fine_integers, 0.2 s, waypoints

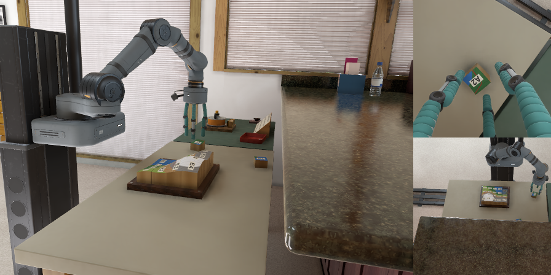R 395 314 66, 0 0 -100, -93 35 0, 66. Base. Camera 726 -951 361, -21 95 -23, 97 22 4
39451,31374,6581,17835,-25850,81,6607,0,0,0

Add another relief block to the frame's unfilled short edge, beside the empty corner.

39503,31368,6288,17863,-25862,64,6607,-1,4,0
